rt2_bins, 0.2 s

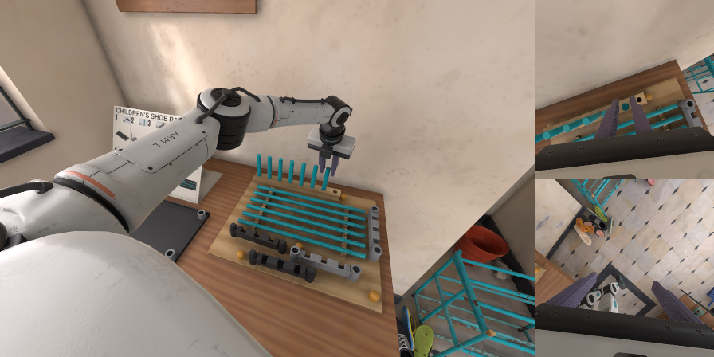R 300 -420 266, 0 0 -100, -57 -82 0, 128. L 719 269 122, 34 5 -94, 15 -99 0, 27. Base. Head 40 40. Camera 135 55 573, 59 49 -64, 64 -77 0

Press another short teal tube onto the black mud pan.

0 128 128 128 128 128 128 0 127 128 119 128 128 128 201 128 128 128 128 128
